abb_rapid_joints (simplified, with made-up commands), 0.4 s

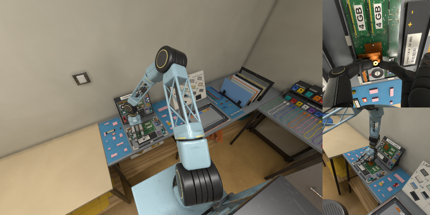R joints 18 57 34 107 -47 38 -129, 646 89 24, -12 1 -99, -99 11 12, 12, tips 0 -19 158, 30 124 157, 0 16 160, -30 124 158. Torso joints 564. Base. Camera 13 167 936, 62 -30 -72, -44 -90 0
MoveAbsJ [18.1,56.8,33.7,107.5,-46.5,38.4,-128.6], v10, fine, tool0;
g_MoveTo 12.5;
Set_thumb [0.0,-19.3,158.2];
Set_index [30.3,124.4,157.3];
Set_middle [0.0,16.5,160.4];
Set_ring [-30.3,123.5,157.8];
Set_torso [563.9];
Set_base [0.0,0.0,0.0];

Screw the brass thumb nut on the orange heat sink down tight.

MoveAbsJ [19.7,59.0,38.8,108.0,-58.9,44.1,-161.6], v60, fine, tool0;
g_MoveTo 12.8;
Set_thumb [0.0,-18.8,158.3];
Set_index [30.3,126.1,156.5];
Set_middle [0.0,16.6,160.3];
Set_ring [-30.3,124.0,157.3];
